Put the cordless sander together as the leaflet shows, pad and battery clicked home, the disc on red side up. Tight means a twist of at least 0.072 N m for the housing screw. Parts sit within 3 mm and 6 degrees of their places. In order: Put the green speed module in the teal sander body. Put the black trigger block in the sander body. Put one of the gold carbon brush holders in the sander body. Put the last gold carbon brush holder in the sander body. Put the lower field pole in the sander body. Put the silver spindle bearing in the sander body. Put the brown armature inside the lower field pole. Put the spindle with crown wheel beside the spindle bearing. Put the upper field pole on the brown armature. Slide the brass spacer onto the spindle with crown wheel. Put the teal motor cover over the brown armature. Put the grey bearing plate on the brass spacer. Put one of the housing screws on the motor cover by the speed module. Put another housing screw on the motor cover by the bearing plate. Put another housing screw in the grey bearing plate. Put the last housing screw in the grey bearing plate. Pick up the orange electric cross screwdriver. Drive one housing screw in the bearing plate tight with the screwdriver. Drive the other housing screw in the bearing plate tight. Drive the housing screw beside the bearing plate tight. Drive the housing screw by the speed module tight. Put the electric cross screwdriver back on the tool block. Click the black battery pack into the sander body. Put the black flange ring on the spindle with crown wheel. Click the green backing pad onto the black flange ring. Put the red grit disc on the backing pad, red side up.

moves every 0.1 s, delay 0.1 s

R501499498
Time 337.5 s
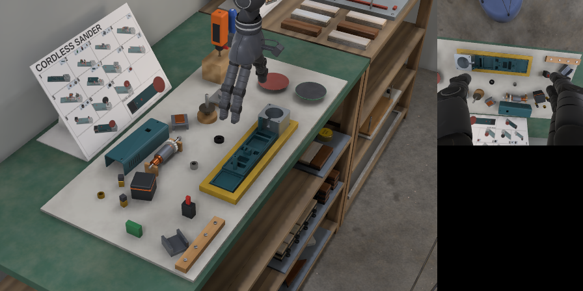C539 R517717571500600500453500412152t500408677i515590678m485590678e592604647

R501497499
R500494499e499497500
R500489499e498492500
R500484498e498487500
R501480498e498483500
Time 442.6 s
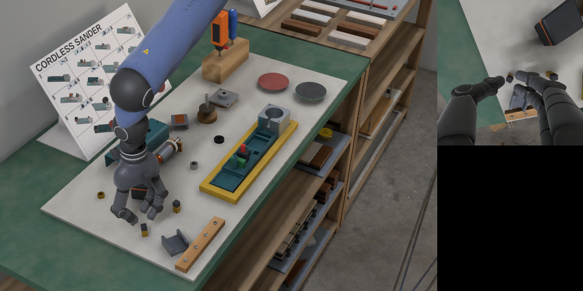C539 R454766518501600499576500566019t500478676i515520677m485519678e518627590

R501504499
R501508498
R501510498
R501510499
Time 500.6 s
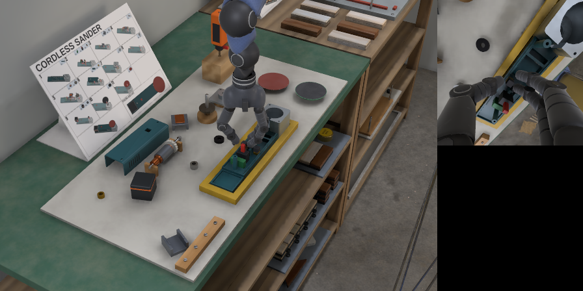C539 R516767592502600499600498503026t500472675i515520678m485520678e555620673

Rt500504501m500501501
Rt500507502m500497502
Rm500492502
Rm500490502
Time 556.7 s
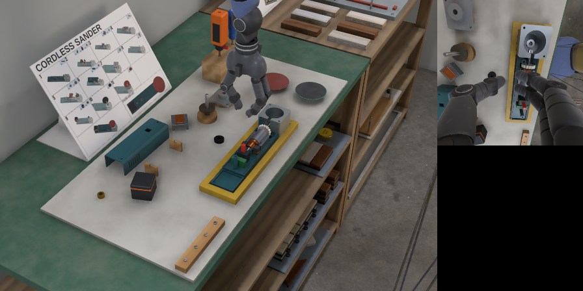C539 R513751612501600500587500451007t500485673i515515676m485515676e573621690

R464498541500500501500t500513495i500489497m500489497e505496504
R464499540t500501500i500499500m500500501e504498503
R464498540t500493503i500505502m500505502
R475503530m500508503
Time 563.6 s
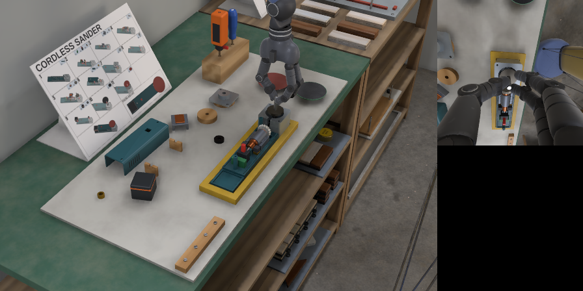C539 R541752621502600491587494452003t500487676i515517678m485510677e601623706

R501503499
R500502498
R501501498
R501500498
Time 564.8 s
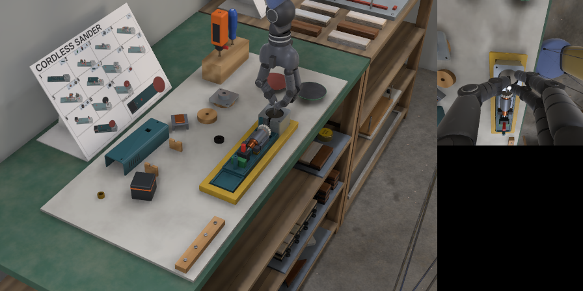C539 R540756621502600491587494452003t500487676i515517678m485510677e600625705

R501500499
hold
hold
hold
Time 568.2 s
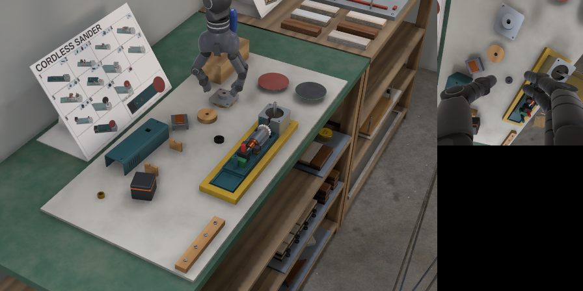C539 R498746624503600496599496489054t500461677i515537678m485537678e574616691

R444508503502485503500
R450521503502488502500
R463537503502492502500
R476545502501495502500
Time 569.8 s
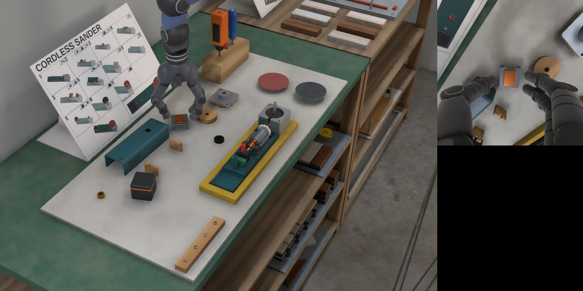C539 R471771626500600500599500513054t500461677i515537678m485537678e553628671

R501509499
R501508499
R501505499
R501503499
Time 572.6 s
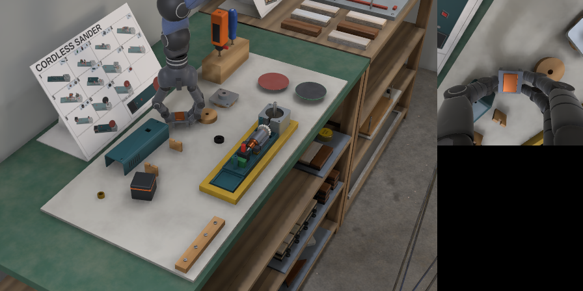C539 R471774627500600500599500513043t500467676i515532678m485532678e553630670

hold
hold
R502484498
R506470496500501500500
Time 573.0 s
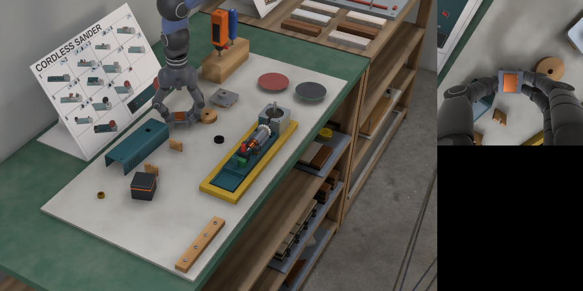C539 R471773626500600500599500513043t500467676i515532678m485532678e553630670

R517458490500504500500
R530457483500508500500e514479517
R544469477500513499500e517486518
R551483472500517498500
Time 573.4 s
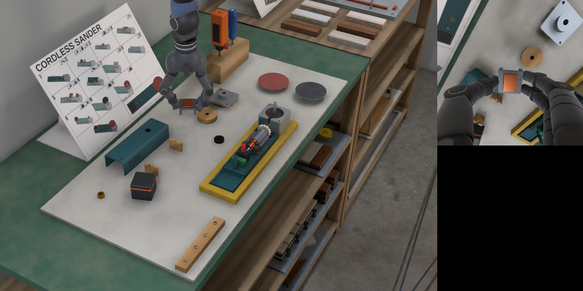C539 R479758622499600500600501505043t500467676i515532678m485532678e558622676

R555495469500520498500
R556498469500521498500
R557500468499522498500e513509511
R556499469499521498500
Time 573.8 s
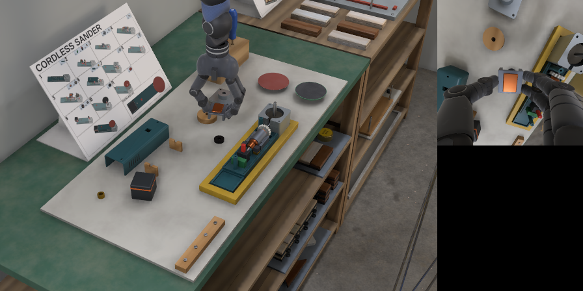C539 R501755610501600500597499476043t500467676i515532678m485532678e565623683

R555503470500519498500
R552507472500516499500
R537514479499510499500
R520516489499505499500e502514499
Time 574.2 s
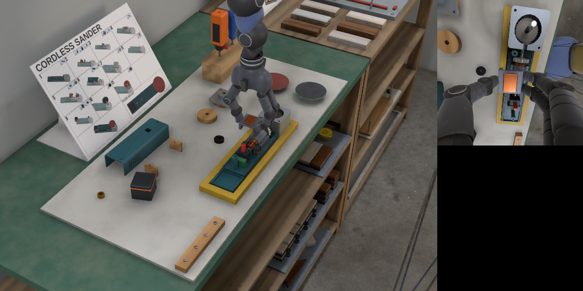C539 R523758599501600500588499452043t500467676i515532678m485532678e568628685

R507511496e501506500
R502503498
hold
hold
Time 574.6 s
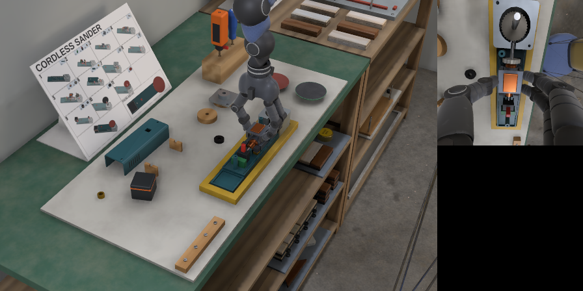C539 R526762597502600499587498450043t500467676i515532678m485532678e568631685

R501498499
R501500499
R500501499
R500502498501500499500
R500502498
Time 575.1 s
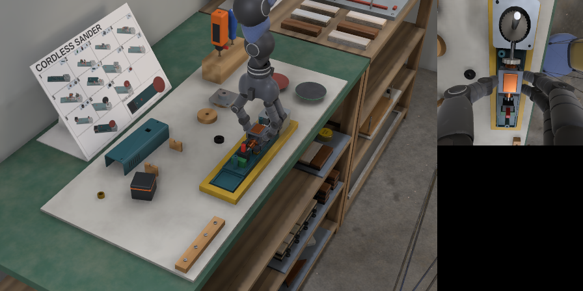C539 R526763597502600499587498450043t500467676i515532678m485532678e568631685

R501501498501500500500
R501500499
R502500499
R501501499
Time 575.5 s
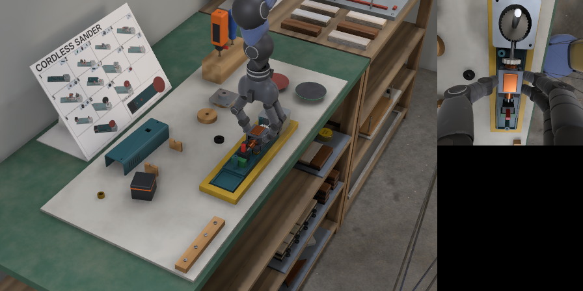C539 R526764597503600500587498450043t500467676i515532678m485532678e567632684

R501501499
hold
hold
hold
R501499499t500507499i500495499m500495499
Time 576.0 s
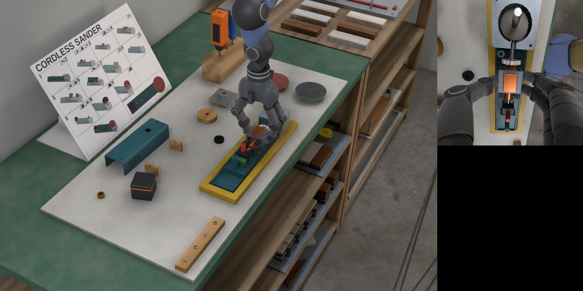C539 R526765597503600500587498450043t500467676i515532678m485532678e567633684

Rt500501500i500499500m500499500
Rt500498500i500501500m500501500
Rt500497500i500503500m500503500
Rt500496500i500504500m500504500
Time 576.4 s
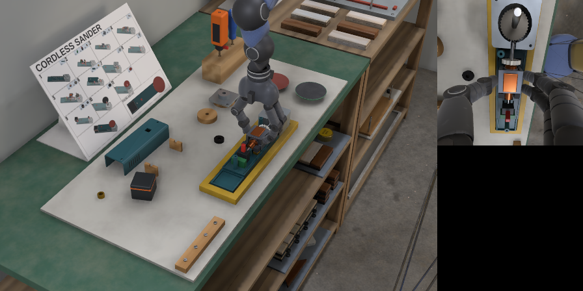C539 R526765597503600500587498450046t500465677i515534678m485534678e567633684

hold
hold
Rt500498500
Ri500501500m500501500
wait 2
R500497499
R500494499
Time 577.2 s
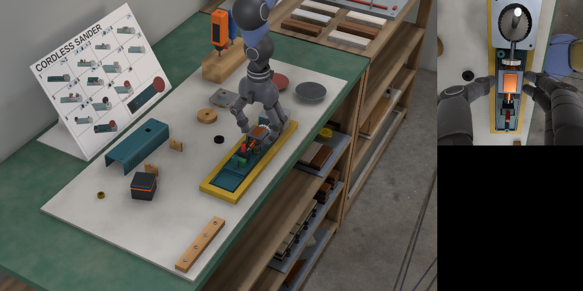C539 R526765597503600500587498450054t500461677i515538678m485537678e567633684

R501491498
R501488498
R501485499
R501483499
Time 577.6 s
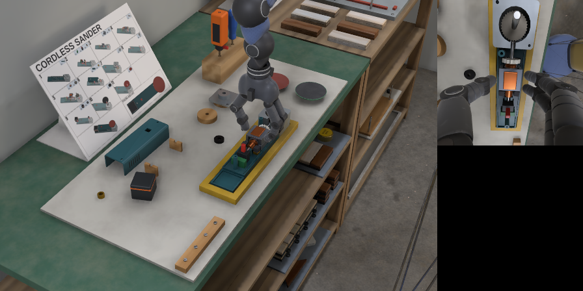C539 R526761597502600500587498450054t500461677i515538678m485537678e568630684

R501488499
hold
hold
hold
Ri500501500m500501500
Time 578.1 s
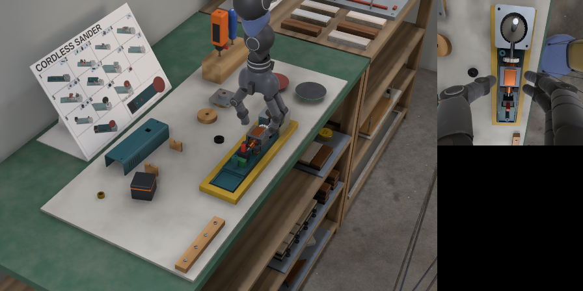C539 R526758597503600500587498450054t500461677i515538678m485538678e568629685

Rt500492503i500508502m500508502
Rt500475505i500524504m500523504
Rt500458502i500541502m500541502
Rt500461498i500541498m500542498
Rt500471495m500527497
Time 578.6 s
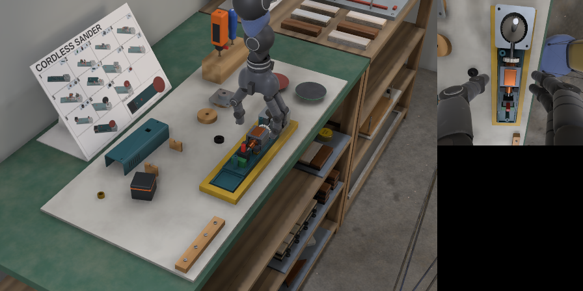C539 R526758597503600500587498450101t500436682i515561682m485560682e568629685

Rt500487496i500515496m500515496
Rt500494498m500506498
Ri500503499
R499497498t500504500i500496500m500496500
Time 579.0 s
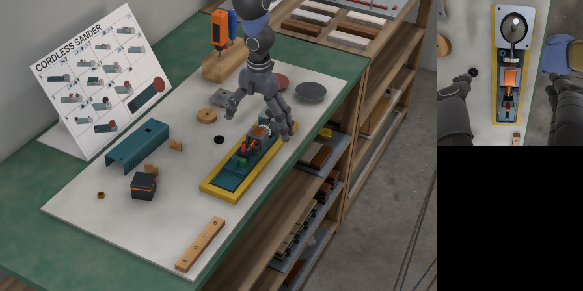C539 R526758597503600500587498450152t500409677i515590678m485589678e568629685

R492490495t500512500i500488500m500488500
R481484490500501500500t500512500i500488500m500488500
R465485482500502500500t500510499i500489499m500489499e478490482
R452491476500503500500t500507500i500489500m500489500
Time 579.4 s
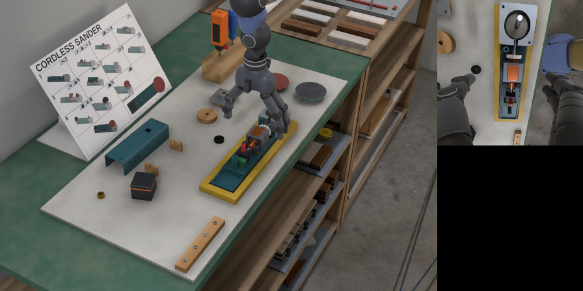C539 R522755596503600500587498450137t500419677i515579678m485579679e566627683

R444495473500504500500t500506500i500488500m500489500
R444498474500504501500t500506500i500488500m500488500
R445498474501504501500t500506500i500488500m500489500
R447498475501505502500t500507500i500488500m500488500e469501461
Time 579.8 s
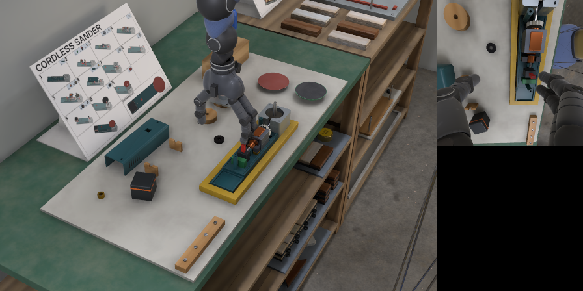C539 R500753586503600499584497445115t500428677i515565678m485566678e552626670

R445498474500505502500t500508500i500488500m500488500e471501461
R445498474500505502500t500509500i500488500m500488500e473502460
R445499474500505501500t500509500i500488494m500488495
R445498474501505502500t500510500i500488489m500488489
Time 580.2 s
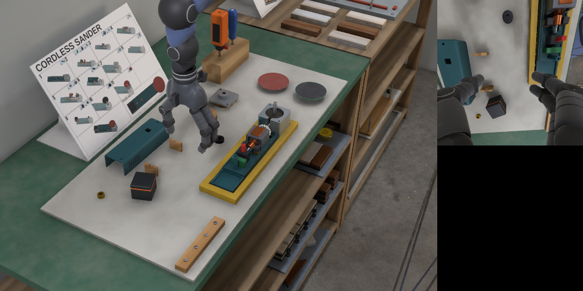C539 R474753574503600499579497439088t500438677i515549678m485549678e537627648

R445499474501505502500t500510499i500487483m500487483
R444498474500505502500t500509500i500489488m500489487
R445498474500504502500t500511492i500490493m500490493
R446500475501504502500t500512487i500496498m500492498
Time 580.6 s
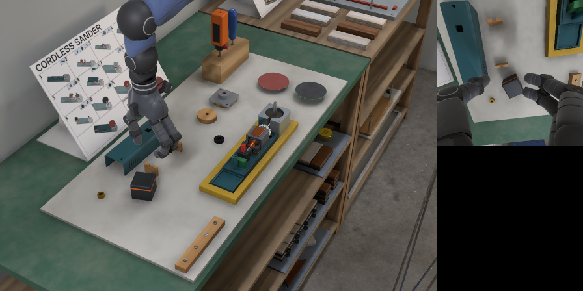C539 R451753563503600499575497433060t500450676i515532661m485533661e526629626

R451507477501503502500t500512484i500495499
R455515478501503502500t500512489
R464530483t500509494i500497500
R473543487501501502500t500507498
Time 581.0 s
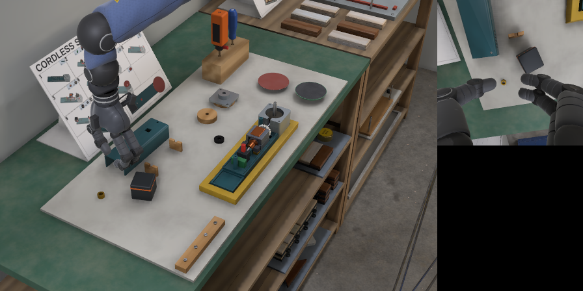C539 R433756555503600499572498430040t500465660i515528660m485527660e521633606

R486544494501501502500t500497503i500498499m500497499
R495534497t500495503i500499500m500499500
R500519501t500503499m500501500
Ri500501500m500501500
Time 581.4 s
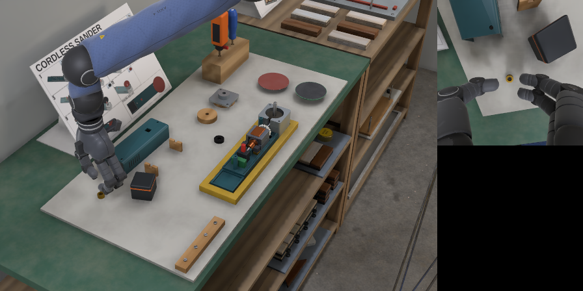C539 R425774551502600499571498429036t500466661i515525660m485525660e521647584

hold
hold
R503505499
R503511499
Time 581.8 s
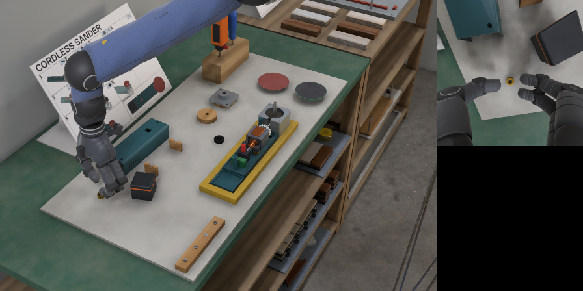C539 R425775552501600500571499429031t500472658i515526660m485526660e521648584

R503513499
R503509499500500501500
R503505499
R503503500
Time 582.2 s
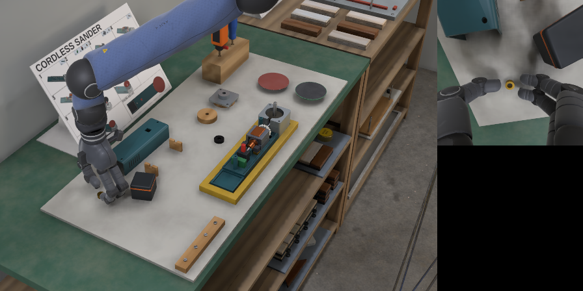C539 R425780552500600500571499429031t500472658i515526660m485526660e522651582

hold
hold
hold
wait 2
R504499500
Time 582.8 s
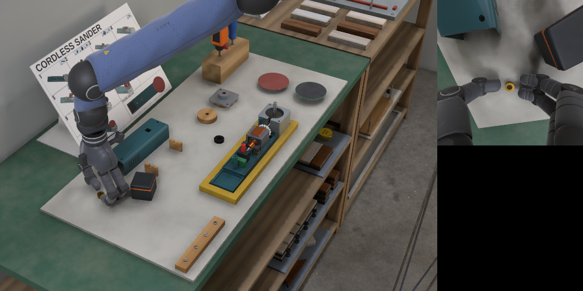C539 R425781552500600499571499429031t500472658i515526660m485526660e522652582

hold
hold
hold
hold
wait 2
